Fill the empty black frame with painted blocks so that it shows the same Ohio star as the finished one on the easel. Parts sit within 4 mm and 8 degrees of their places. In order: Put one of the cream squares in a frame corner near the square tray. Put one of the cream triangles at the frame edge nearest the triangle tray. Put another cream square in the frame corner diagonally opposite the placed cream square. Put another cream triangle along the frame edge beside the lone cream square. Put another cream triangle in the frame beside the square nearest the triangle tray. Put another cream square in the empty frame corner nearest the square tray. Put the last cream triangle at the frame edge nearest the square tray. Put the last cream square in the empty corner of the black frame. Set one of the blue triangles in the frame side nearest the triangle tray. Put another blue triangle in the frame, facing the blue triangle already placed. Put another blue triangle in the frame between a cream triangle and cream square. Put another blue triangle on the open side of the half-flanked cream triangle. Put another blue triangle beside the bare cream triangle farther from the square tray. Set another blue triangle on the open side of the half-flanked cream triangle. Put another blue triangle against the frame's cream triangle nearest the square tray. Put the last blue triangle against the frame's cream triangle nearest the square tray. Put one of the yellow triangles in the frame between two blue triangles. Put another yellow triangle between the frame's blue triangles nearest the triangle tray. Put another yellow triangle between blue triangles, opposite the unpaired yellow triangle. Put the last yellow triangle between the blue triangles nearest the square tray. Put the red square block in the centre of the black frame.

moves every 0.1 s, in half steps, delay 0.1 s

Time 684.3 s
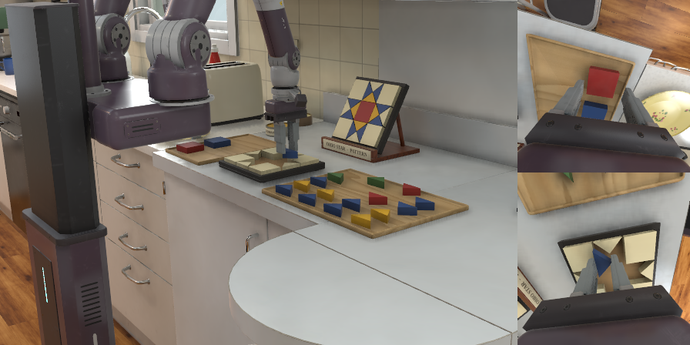C516 R514612689501600500417500445027e493495658 L446613750500600499439501580070e436489734

hold
hold
hold
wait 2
R501506498 Le496502492
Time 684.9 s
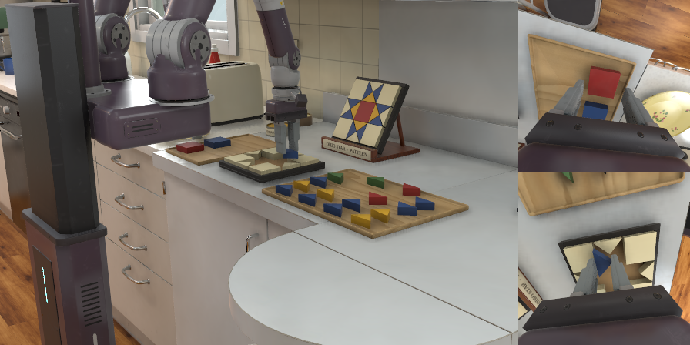C516 R514612689501600500417500445027e493495658 L446613750500600499439501580070e436489734

R501514498500498500500
R501520496
R499520497
R502520497
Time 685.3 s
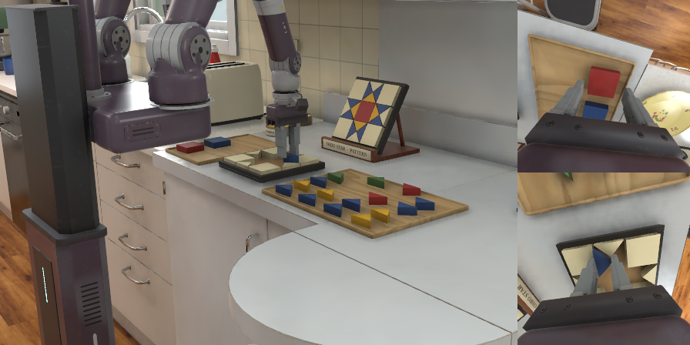C516 R514616689500600500417500444027e494498659 L446613750501600499439501580070e435490733

R505512496
R505504493
R502502494502500501510
R499500497502500501508
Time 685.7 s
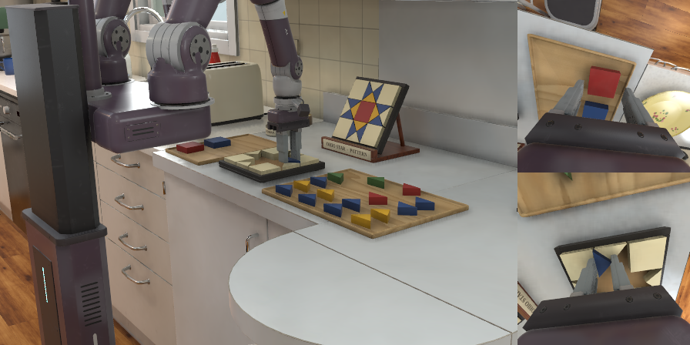C516 R515618688500600500417500444032e495500659 L446613750500600499439501580070e435490733

hold
hold
R499498497
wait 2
R504486491500500500505
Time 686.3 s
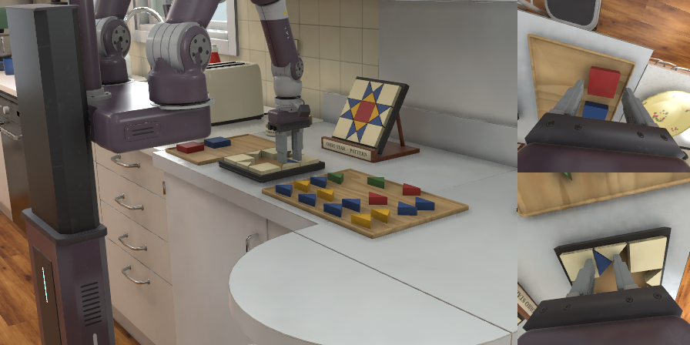C516 R515618688500600500417500444035e495500659 L446613750500600499439501580070e435490733

R508472481
R517464465
R523466448
R534474429498498499500
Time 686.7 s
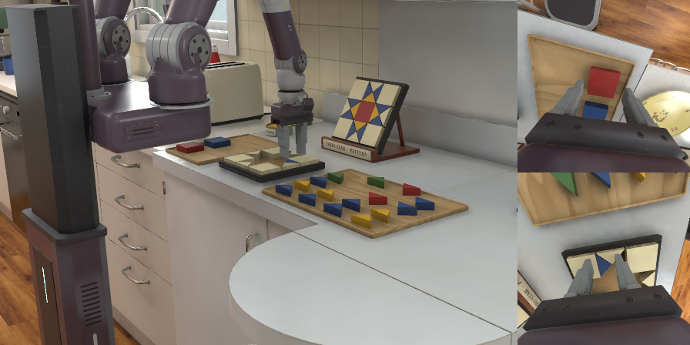C516 R519611682500600501417500444040e496494654 L446613750501600499439501580070e435490733

R542484415
R546492408500498500500
R545498410500498500500
R539506422498498499500
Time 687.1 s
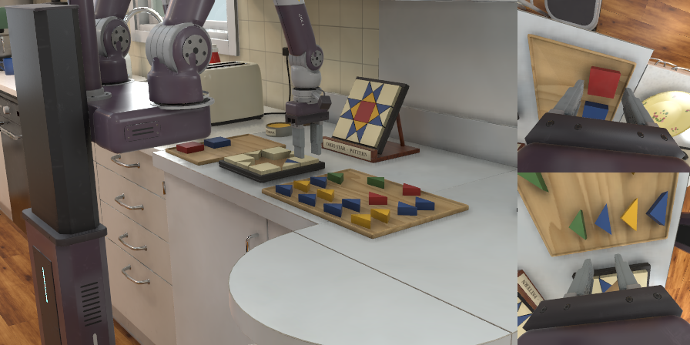C516 R528609664500600501418501443040e503490643 L446613750501600499439501580070e435490733

R530514438498498499500
R519518458
R511518474
R506512487
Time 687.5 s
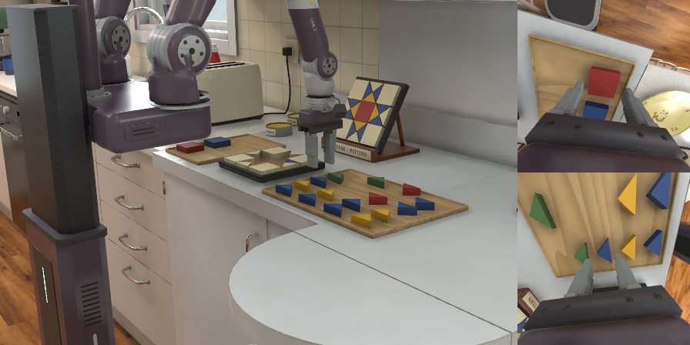C516 R533613654500600500419500442040e507493638 L446613750500600499439501580070e435490733

R502506494
hold
hold
hold
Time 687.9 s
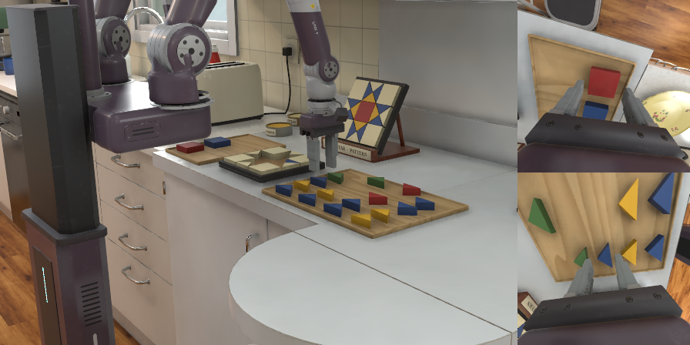C516 R533614654500600500418500442040e508493638 L446613750500600499439501580070e435490733

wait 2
R498512499
R497524501500498500500
R498526499
R498522499
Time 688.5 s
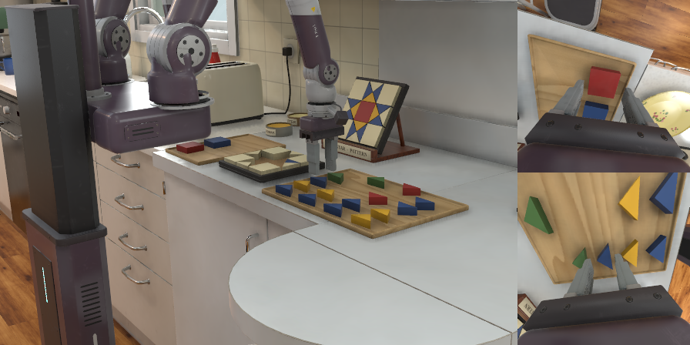C516 R533617654500600500419500441040e510496639 L446613750500600499439501580070e435490733

R498516499
R497508498
R499502497
hold
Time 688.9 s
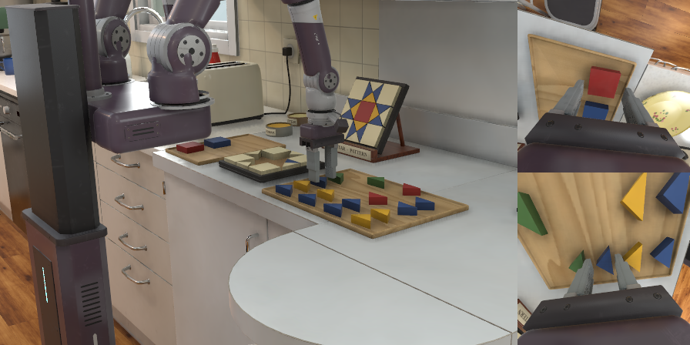C516 R533620654500600500419500441040e511498640 L446613750500600499439501580070e435490733

hold
R498498499501500498484
hold
hold
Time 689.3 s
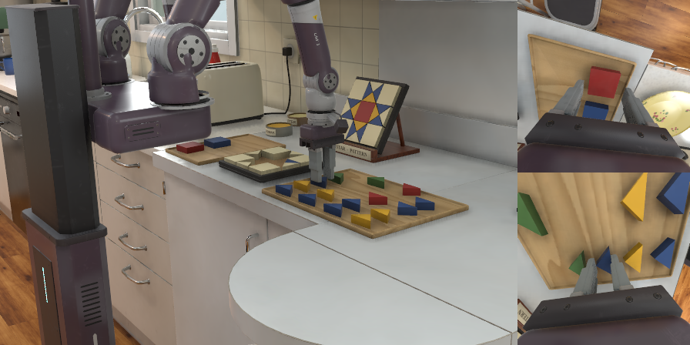C516 R533620654501600500419501441028e510498640 L446613750500600499439501580070e435490733

hold
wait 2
R498486499
R498470499
R494458505 L498498499
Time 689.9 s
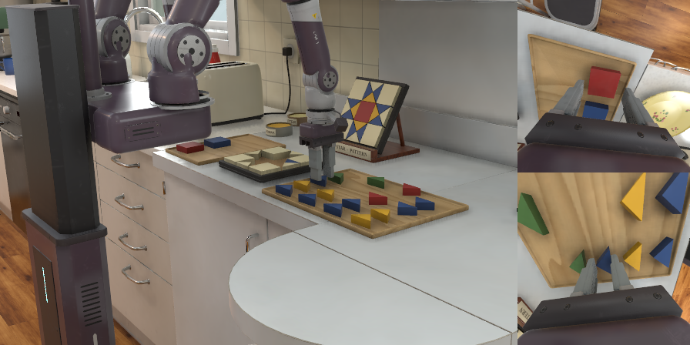C516 R533618654501600500419501441028e509496639 L446613750500600499439501580070e435490733

R487454513
R475458526499502502500
R465466544
R451482561
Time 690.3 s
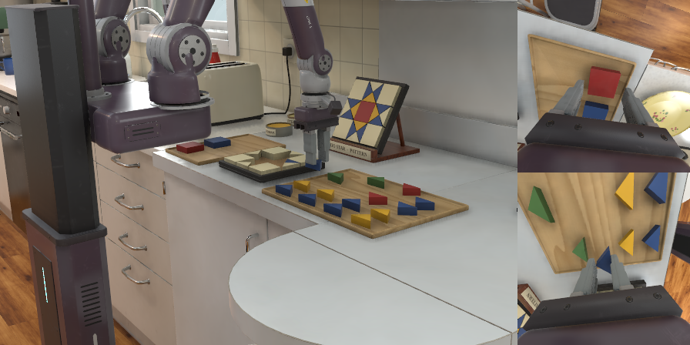C516 R528609660501600500418501442028e503489641 L446613750500600499439501580070e435490733

R440494573502502501500
R436498580502504501500
R437500578
R445502566
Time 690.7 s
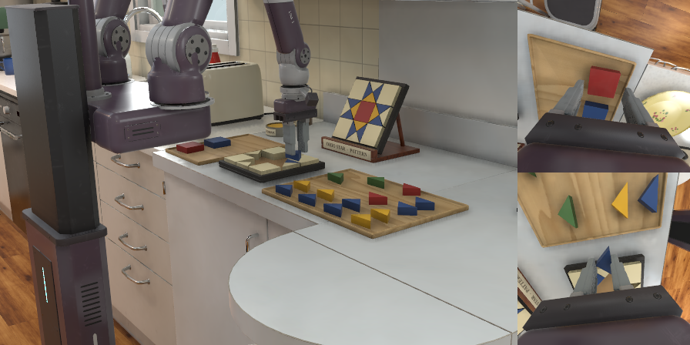C516 R516608676501600500417501444028e494490650 L446613750500600499439501580070e435490733

R455506552502502501500
R469514535
R482518519
R492514509
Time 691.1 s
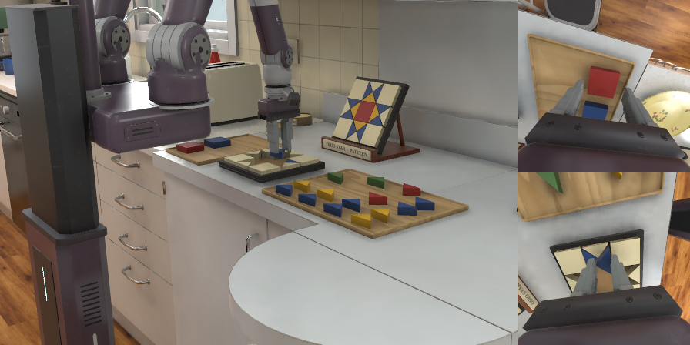C516 R509611684501600500417500444028e490492656 L446613750500600499439501580070e435490733

hold
R499500497
hold
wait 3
R499506497
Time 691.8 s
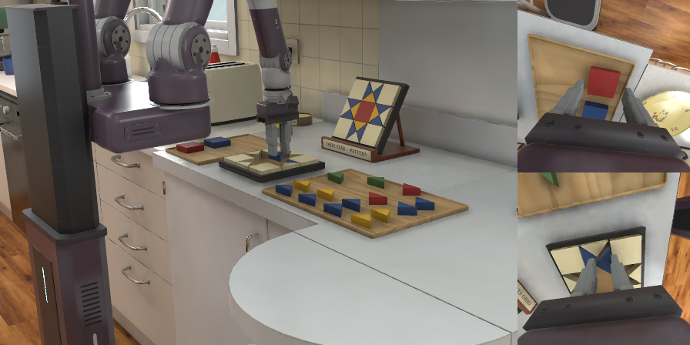C516 R508612685501600500417501444028e490493657 L446613750500600499439501580070e435490733

R498514496500502500500
R498522496
R499524497
R500518493
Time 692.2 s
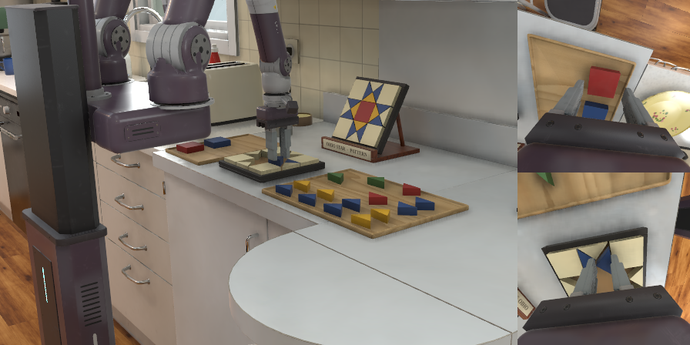C516 R508616685500600500416500445028e492496658 L446613750500600499439501580070e435490733

R500508490
R500502493
R499500494500500500510
R499500497500500500508
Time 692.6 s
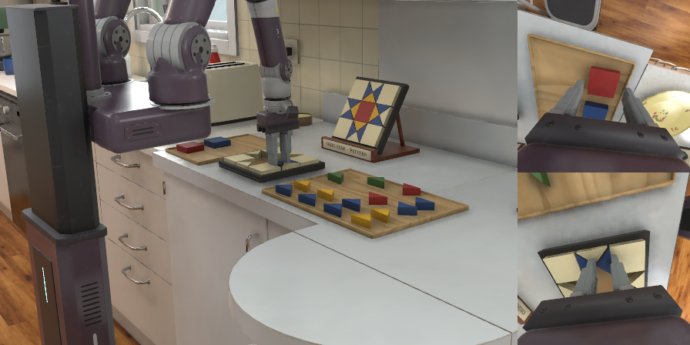C516 R508618684500600500416500445029e492497658 L446613750500600499439501580070e435490733

hold
hold
hold
hold
R502484487500500500505
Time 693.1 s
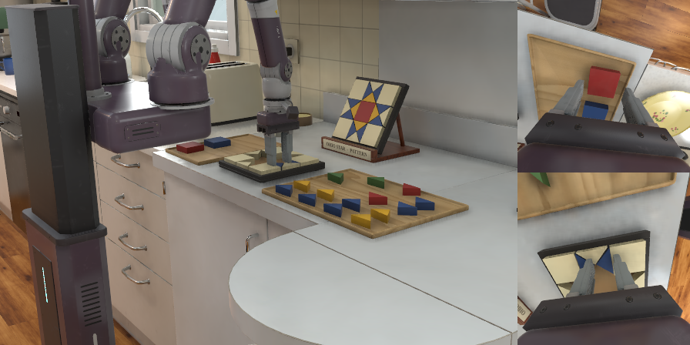C516 R508618684500600500416500445036e492497658 L446613750500600499439501580070e435490733

R505472475
R513466456
R521468434500498500500
R531474409
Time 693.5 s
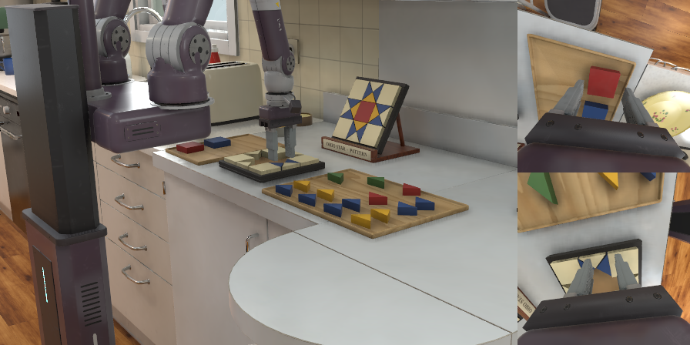C516 R511612675501600500417501445041e493491652 L446613750501600499439501580070e435490733

R536482391
R538492381500498500500
R539496379
R536500380
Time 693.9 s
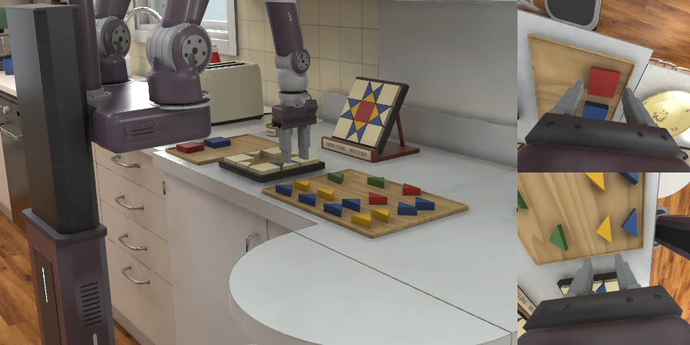C516 R520609652500600501418501443041e500486637 L446613750501600499439501580070e435490733

R538500381
R538500381498498499500
R538498381
R538498381
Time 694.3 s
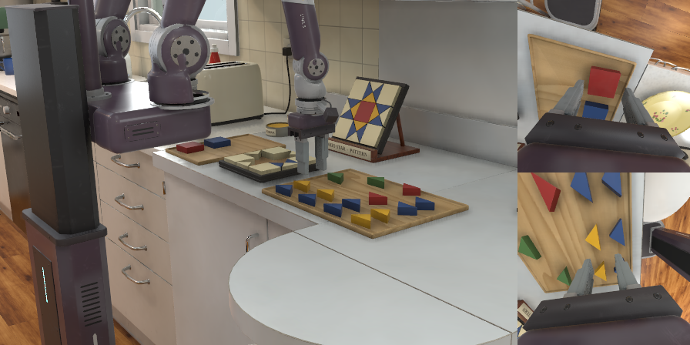C516 R528609627500600501418501443041e506486620 L446613750501600499439501580070e435490733

R537500382
R533508399
R525514420498498499500
R518518445
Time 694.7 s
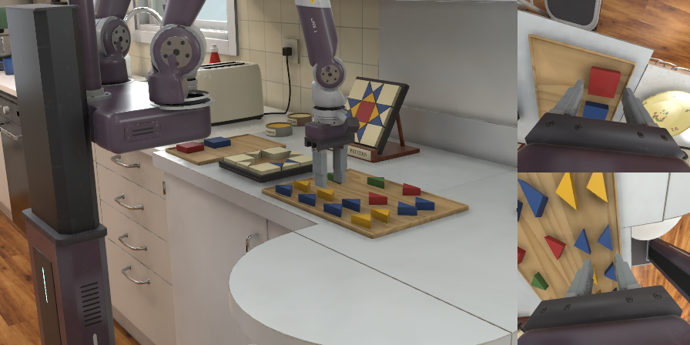C516 R535611607500600502418501442041e511488606 L446613750500600499439501580070e435490733

R509518465
R504512483
R499506494
hold
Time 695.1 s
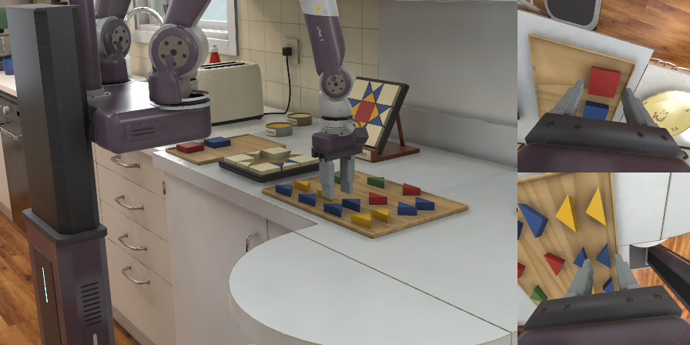C516 R537614602501600501418501442041e513491603 L446613750500600499439501580070e435490733

hold
hold
hold
hold
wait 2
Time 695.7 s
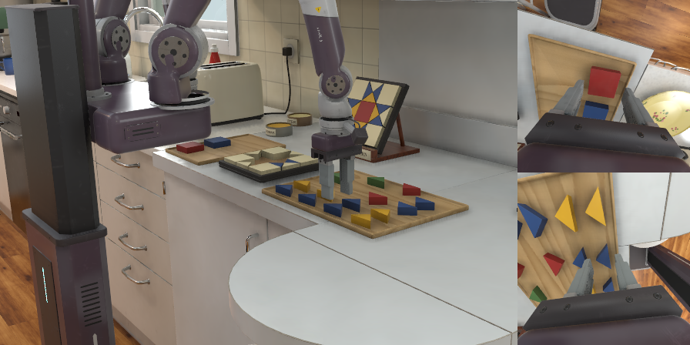C516 R537614602501600501419501442041e513491603 L446613750500600499439501580070e435490733

R497498501
hold
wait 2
R499512504
R500524507
